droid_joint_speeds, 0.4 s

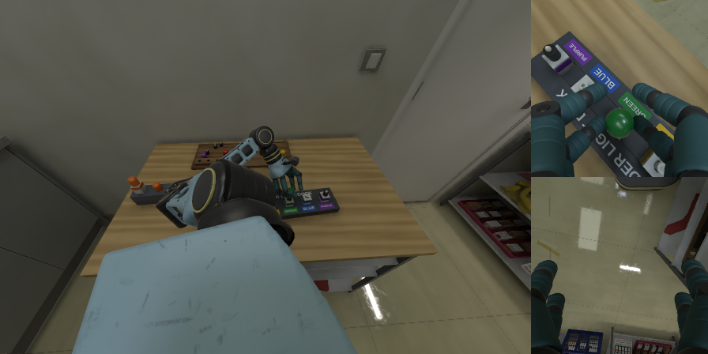R joints 128 50 -117 116 -67 83 149, 411 -181 273, 0 0 -100, 0 100 0, 112, tips 19 -66 131, 19 66 131, -19 66 131, -19 -66 131. L joints -41 29 57 117 90 -94 18, 277 430 116, 39 -51 -77, -79 -61 0, 22, tips 19 19 131, 19 -19 131, -19 -20 131, -19 20 131. Torso joints 718. Base. Head 74 47. Camera 73 77 618, 18 65 -73, 96 -27 0

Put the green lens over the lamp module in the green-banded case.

[0.00, 0.00, 0.00, 0.00, 0.00, 0.00, 0.00, 0.00, 0.000, 0.000, 0.000, 0.000, 0.000, 0.000, 0.000, 0.000, 0.000, 0.000, 0.000, 0.000, 0.00, -0.03, -0.07, -0.05, -0.05, 0.05, -0.07, 0.80, 0.000, 0.000, 0.000, 0.000, 0.000, 0.000, 0.000, 0.002, -0.002, 0.000, -0.001, -0.003, 0.000, 0.000, 0.000, 0.000, 0.00, 0.00]
